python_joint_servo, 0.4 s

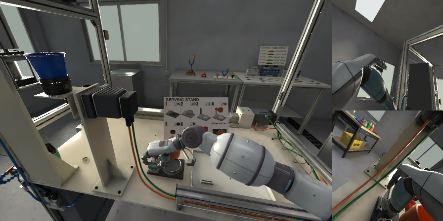R joints 91 28 -73 99 90 -47 -37, 675 157 84, 11 29 -95, -7 96 28, 23, tips 22 28 153, 22 88 154, 8 56 78. L joints 139 119 -40 135 -125 72 -98, 294 620 769, 93 27 -25, 0 -68 -73, 119, tips 21 14 152, 30 -130 154, 6 -130 154. Torso joints 427. Base. Head 10 27. Camera 230 16 600, 88 15 -45, 17 -98 0
right.servo_j([1.585, 0.486, -1.270, 1.724, 1.567, -0.825, -0.654])
right.gripper.move(0.023)
right.move_thumb(0.022, 0.028, 0.153)
right.move_index(0.022, 0.088, 0.154)
right.move_middle(0.008, 0.056, 0.078)
left.servo_j([2.427, 2.077, -0.694, 2.355, -2.173, 1.265, -1.716])
left.gripper.move(0.119)
left.move_thumb(0.021, 0.014, 0.152)
left.move_index(0.030, -0.130, 0.154)
left.move_middle(0.006, -0.130, 0.154)
torso.move(0.427)
base.move(0.000, 0.000, 0.000)
head.move(0.174, 0.472)

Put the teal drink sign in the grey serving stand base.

right.servo_j([1.576, 0.493, -1.267, 1.731, 1.566, -0.816, -0.653])
right.gripper.move(0.008)
right.move_thumb(0.022, 0.042, 0.151)
right.move_index(0.024, 0.074, 0.151)
right.move_middle(0.008, 0.056, 0.079)
left.move_thumb(0.021, 0.013, 0.152)
